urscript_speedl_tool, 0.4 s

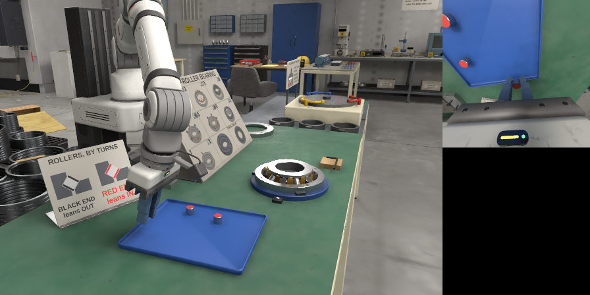R -151 340 609, -26 96 11, -41 0 -91, 17. Base. Camera 389, 0 31 95, 100 1 0

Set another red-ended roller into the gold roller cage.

speedl(in_tool([0.104, -0.160, -0.086, 0.01, 0.32, 0.00]), a=5)
rq_move(225)
set_base([0.000, 0.000, 0.000])
